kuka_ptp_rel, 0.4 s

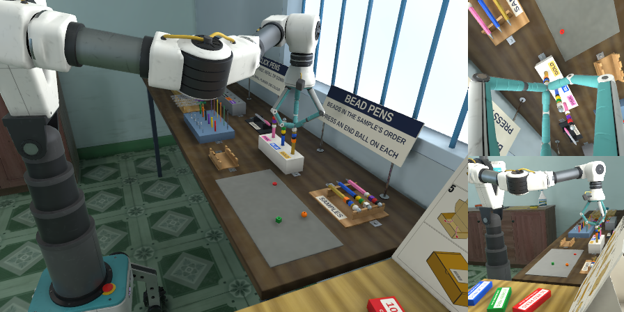R joints 79 13 -74 69 73 -97 -76, 705 -43 113, 0 0 -100, -62 78 0, 5, tips 0 -6 165, 9 6 167, -9 5 167. Torso joints 345. Base. Camera 332 -883 506, 19 87 -46, 98 -22 0

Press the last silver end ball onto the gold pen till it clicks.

PTP_REL {A1 0.01, A2 0.01, A3 0.02, A4 -0.15, A5 -0.01, A6 0.02, A7 -0.16}
GRIP(11.8)
SET_thumb({thumb_x 0.0, thumb_y -7.6, thumb_z 2.1})
SET_index({index_x 7.9, index_y 4.8, index_z 3.7})
SET_middle({middle_x -8.0, middle_y 4.1, middle_z 3.7})
